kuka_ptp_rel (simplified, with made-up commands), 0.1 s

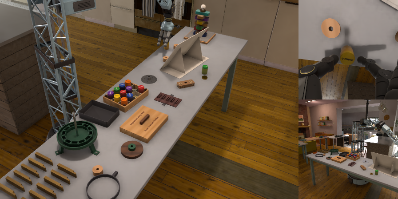R joints 12 93 29 51 136 -48 -9, 870 6 75, -5 -3 -100, -86 -51 6, 49, tips 0 -38 176, 30 125 157, 0 35 178, -30 122 160. Torso joints 860. Base. Camera -703 -1763 1194, 50 63 -59, 79 -61 1

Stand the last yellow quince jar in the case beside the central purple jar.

PTP_REL {A1 -0.07, A2 0.28, A3 0.05, A4 -0.38, A5 -0.02, A6 -0.07, A7 -0.10}
GRIP(39.1)
SET_thumb({thumb_x 0.0, thumb_y 1.8, thumb_z 0.0})
SET_middle({middle_x 0.0, middle_y -1.5, middle_z 0.0})
